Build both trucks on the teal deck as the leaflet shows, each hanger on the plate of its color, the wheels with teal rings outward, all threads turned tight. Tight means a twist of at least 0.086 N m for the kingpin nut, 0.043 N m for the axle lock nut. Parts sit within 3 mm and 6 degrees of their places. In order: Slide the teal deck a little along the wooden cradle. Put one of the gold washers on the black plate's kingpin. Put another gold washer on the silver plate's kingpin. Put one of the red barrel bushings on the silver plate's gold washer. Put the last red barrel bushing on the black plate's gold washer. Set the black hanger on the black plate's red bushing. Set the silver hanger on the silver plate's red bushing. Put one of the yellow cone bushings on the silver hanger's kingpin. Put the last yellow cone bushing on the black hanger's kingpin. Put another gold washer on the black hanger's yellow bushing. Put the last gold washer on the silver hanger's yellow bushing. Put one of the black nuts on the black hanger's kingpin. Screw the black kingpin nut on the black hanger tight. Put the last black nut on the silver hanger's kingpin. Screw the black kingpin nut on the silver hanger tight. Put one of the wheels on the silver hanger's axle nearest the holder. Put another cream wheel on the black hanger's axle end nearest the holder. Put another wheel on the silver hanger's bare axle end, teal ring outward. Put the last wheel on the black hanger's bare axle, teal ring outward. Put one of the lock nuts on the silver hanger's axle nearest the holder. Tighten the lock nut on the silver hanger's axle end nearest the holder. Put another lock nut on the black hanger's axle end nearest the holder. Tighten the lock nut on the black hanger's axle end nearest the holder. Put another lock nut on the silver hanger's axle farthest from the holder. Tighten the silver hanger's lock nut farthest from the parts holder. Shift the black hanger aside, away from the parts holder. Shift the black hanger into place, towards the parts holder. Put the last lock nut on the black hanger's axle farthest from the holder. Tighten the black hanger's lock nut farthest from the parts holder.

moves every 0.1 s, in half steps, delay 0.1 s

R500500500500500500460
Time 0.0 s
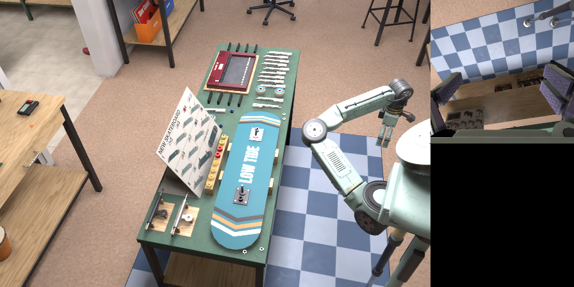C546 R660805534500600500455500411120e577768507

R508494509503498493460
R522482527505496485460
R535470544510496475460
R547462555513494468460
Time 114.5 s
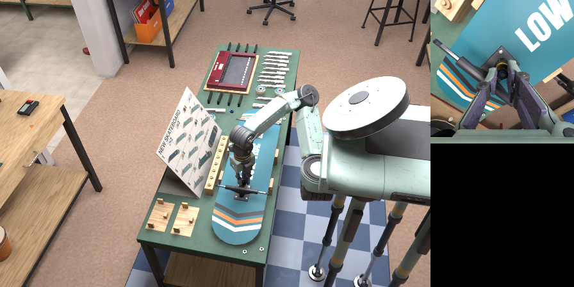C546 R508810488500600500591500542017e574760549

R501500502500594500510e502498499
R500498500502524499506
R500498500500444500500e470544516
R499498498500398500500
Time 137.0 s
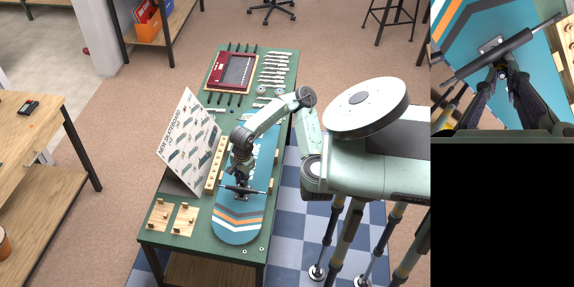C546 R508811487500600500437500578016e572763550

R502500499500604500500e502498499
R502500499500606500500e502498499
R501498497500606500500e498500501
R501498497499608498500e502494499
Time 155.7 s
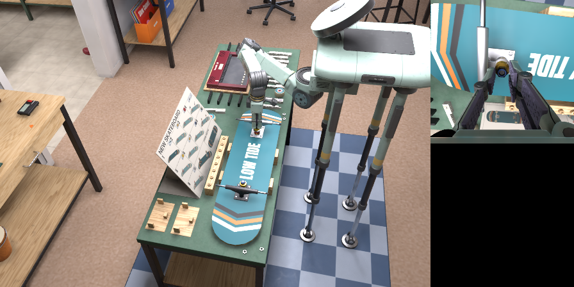C546 R528808568500600500494500400022e524769656

R502504499500390500500e499502498
R502504499500390500500e497504499
R500504500500392500500e500500500
R500502500500390500500e490516495
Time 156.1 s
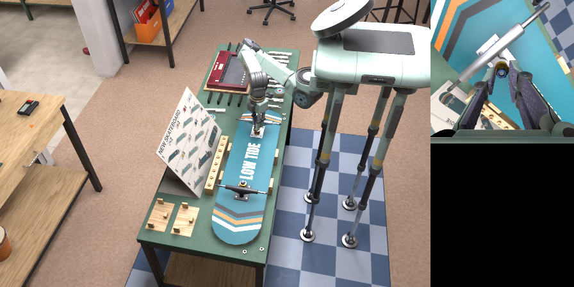C546 R529809568500600500567500426022e524769655

R500502500500398500500
R499502498500432500500
R499502498500474500500
hold
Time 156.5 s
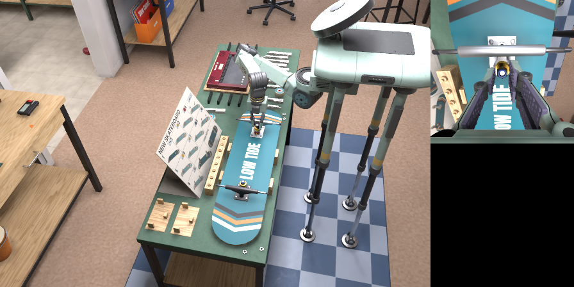C546 R528809568500600500597500475022e520775653

R500500500500500500500
R500500500
R500500500500508500489
R501500502500544500500
R499502503500584500500e537444521
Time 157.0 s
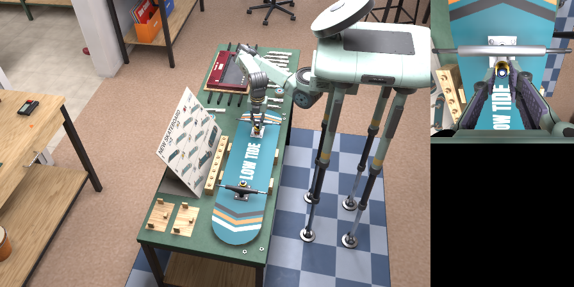C546 R529809568500600500597500474022e520775653

R499500503500606500500
R501500502500608500500
R501500502500610500500e531458509
R501500502500608500500e514484503
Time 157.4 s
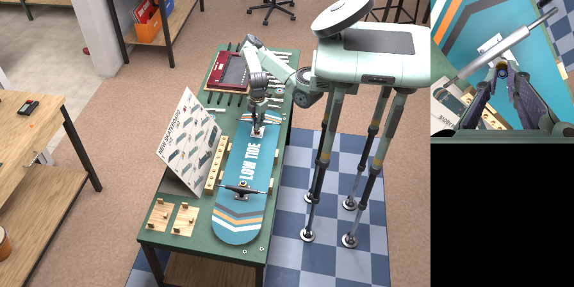C546 R528809568500600500559500419017e528763657

R501500502500610500500e506494501
R503500501500610500500e503496501
R503500501500610500500e500500500
R503500501500608500500e499502498
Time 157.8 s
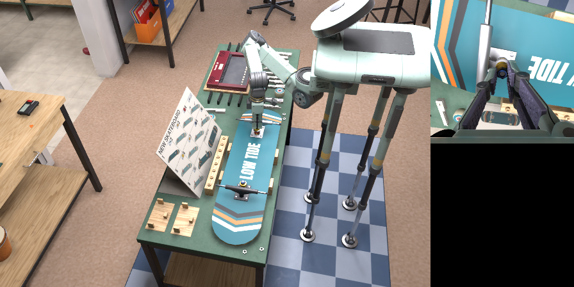C546 R528809568500600500484500401017e530760658

R502500499500610500500e502496499
R502500499500610500500e503494501
R502500499499610498500e500500500
R502500499499610498500e498502501
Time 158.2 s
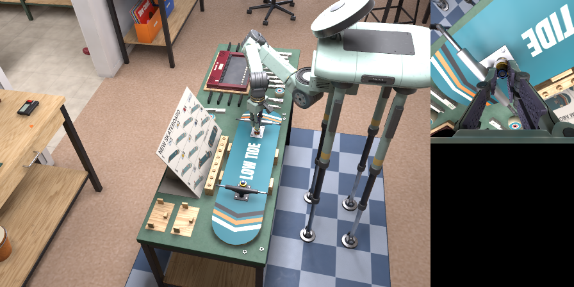C546 R529809568499600501419500441017e531760658

R502500499500610500500e493510500
R502500499500594500510e494506499
R502498499500522500506
R500498500500442500500
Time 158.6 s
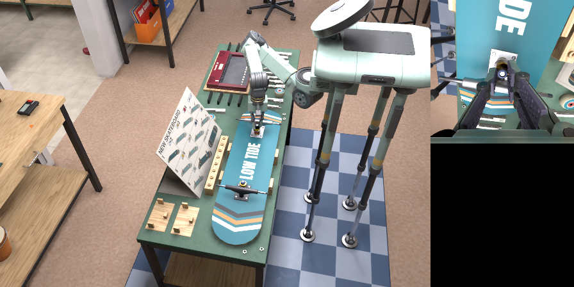C546 R529809568500600500401500512018e530761657

R500498500500400500500
R497498499500388500500e474538488
R498496501500390500500e496506498
R500496500500390500500e506492501
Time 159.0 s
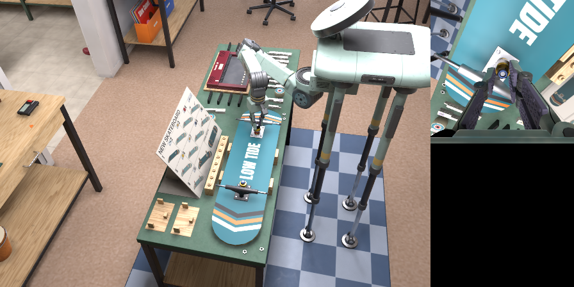C546 R529809568500600500409500458023e524769656

R500498500500390500500e500500500
R500500500500392500500e496506498
R500500500500390500500e500500500
R500500500500388500500e503496501
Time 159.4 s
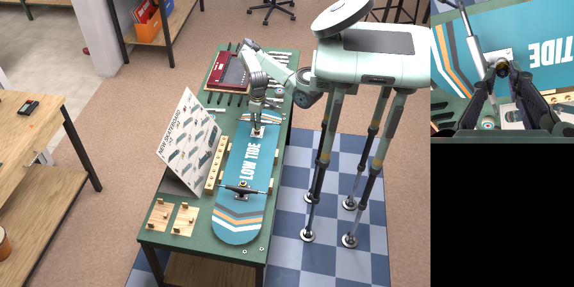C546 R529808568500600500465500406023e524769656

R498500501500390500500e500500500
R498502501500392500500e497506499
R500504500500392500500e500500500
R500504500500390500500e502498499
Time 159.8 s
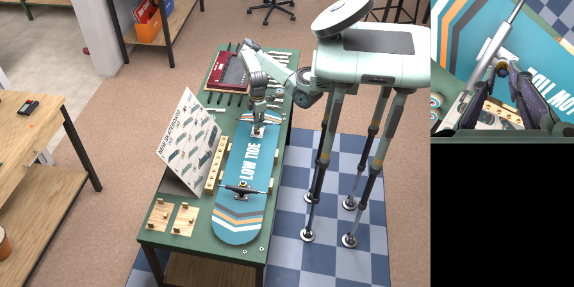C546 R528809568500600500542500409023e524770656

R500504500501388502500e492510495
R500504500501396502500
R499502498500434500500
hold
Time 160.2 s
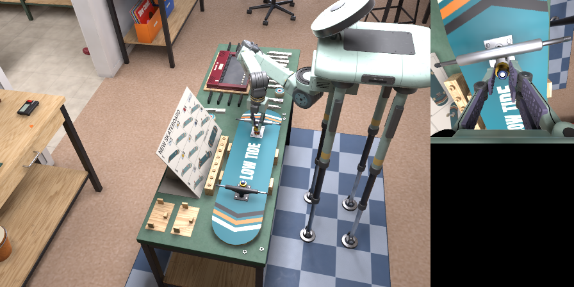C546 R529809568499600500593501464023e522773655

R500500500500496500500
hold
hold
R500500500500544500489e521466510
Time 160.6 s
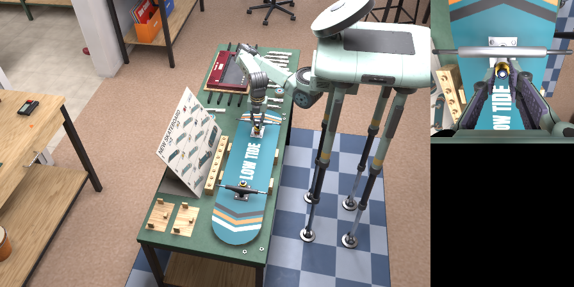C546 R528809568500600500597500476023e520775654

R501500502502588499500
R501498502502610499500
R500498500500610500500e549430514
R500498500498610501500e534454509
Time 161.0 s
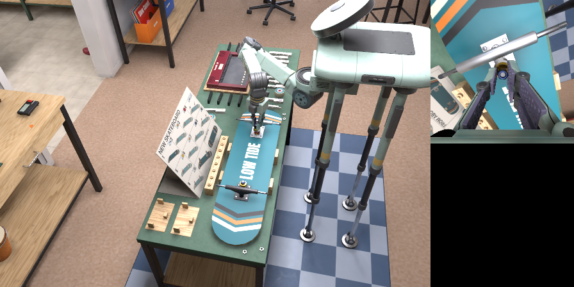C546 R528810568500600501574500432017e526766656

R500498500498608501500e514484503
R500498500500610500500e494506499
R500498500500610500500e496504498
R500498500500610500500e500500500
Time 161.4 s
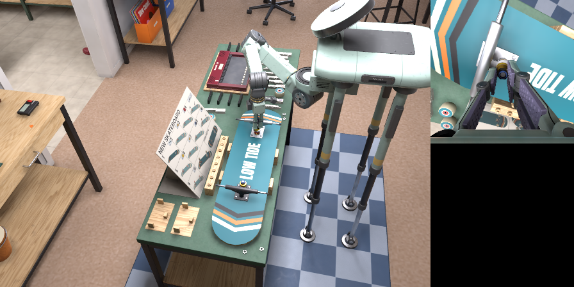C546 R529810568500600500504500400017e530760658

R500498500501610502500e500500500
R500498500501610502500e497502499
R500498500501608502500e501496502
R500498500500608500500e506492501
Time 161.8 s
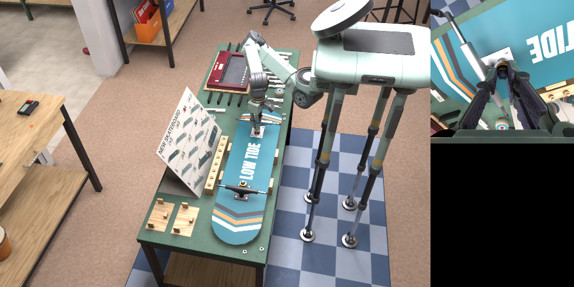C546 R529810568500600501432501426017e530761657

R500498500500612500500e503498501
R500498500501612502500e500498500
R500498500501594502510e502496499
R498498501501522502506
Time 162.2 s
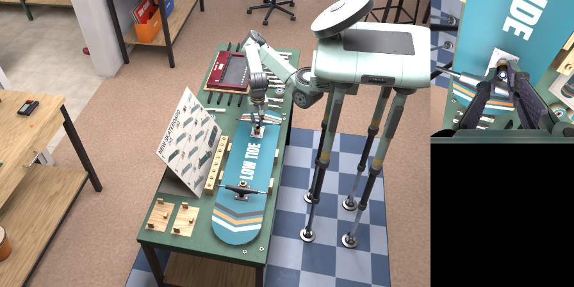C546 R529810568500600500400500496017e530760657

R498496501500444500500
R500498500500398500500
R500498500500388500500e470544490
R500498500500392500500e491512496
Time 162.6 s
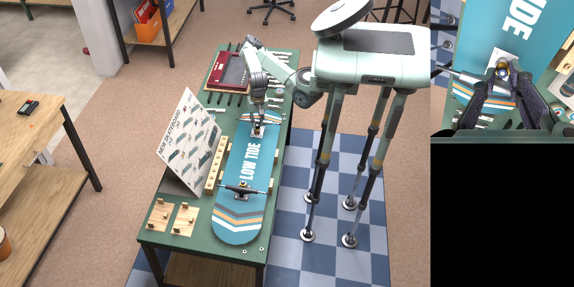C546 R529809568500600500403500476023e525767656

R501496502502392499500e496502498
R500498500502390499500e496502498
R500500500500390500500e502498499
R500500500500392500500e504494502
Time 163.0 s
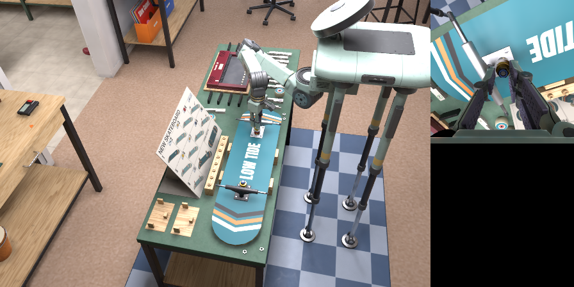C546 R529809568500600501448501414023e524769655

R500500500500390500500e500500500
R500500500500390500500e497506499
R500502500500390500500e500502500
R500504500502390499500e501498502
